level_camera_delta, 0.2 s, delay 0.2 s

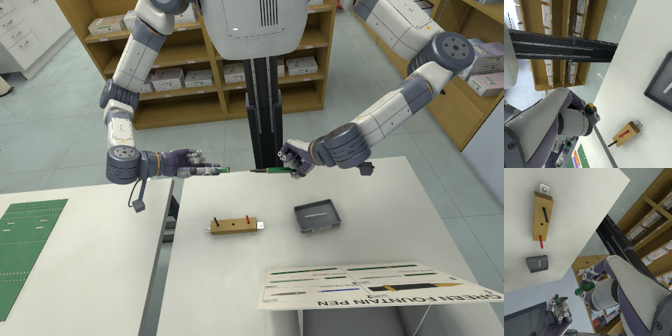R -163 516 435, 99 12 -3, -7 72 69, 6, tips 15 35 124, 24 55 126, 6 56 126, -10 43 56, -22 42 50. L 30 545 424, -64 75 -14, 3 -16 -99, 0, tips 36 -57 108, 21 -42 63, 5 -40 64, -10 -37 59, -22 -37 55. Base. Camera 755, -9 76 64, 99 11 0

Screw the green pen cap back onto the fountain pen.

R538497495495494502494t502515495i498491497m500492496r500499500l500500500 L500500500500500500500t493476472i498503500m500500500r500500501l500500500 B500500500
